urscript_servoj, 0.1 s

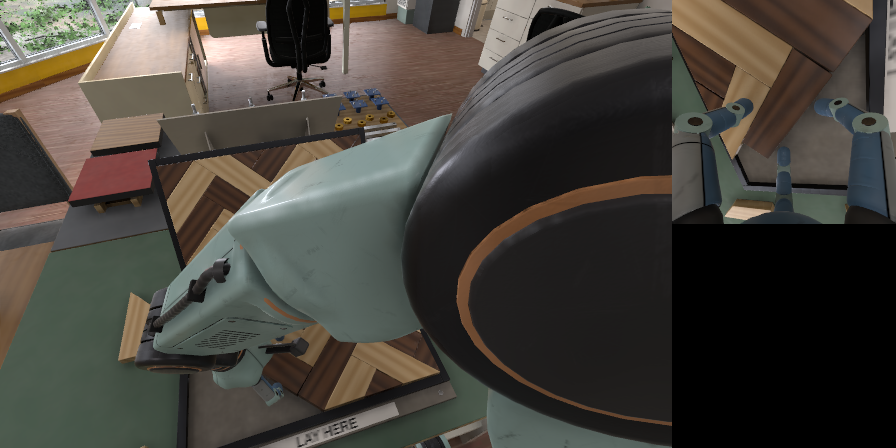R joints -50 12 122 -34 46 -61, 283 253 48, 18 -19 -97, -69 67 -26, 78, tips 0 -47 146, 41 23 146, -40 23 146. Torso joints 171. Base. Camera 57 188 601, 66 -19 -72, -27 -96 0
servoj([-0.8696, 0.2175, 2.1206, -0.5861, 0.7997, -1.0687])
rq_move(115)
set_thumb([0.000, -0.047, 0.146])
set_index([0.041, 0.023, 0.146])
set_middle([-0.040, 0.023, 0.146])
set_torso([0.171])
set_base([0.000, 0.000, 0.0000])

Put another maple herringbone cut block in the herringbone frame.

servoj([-0.8752, 0.1973, 2.1070, -0.5677, 0.8306, -1.0903])
set_middle([-0.041, 0.024, 0.146])
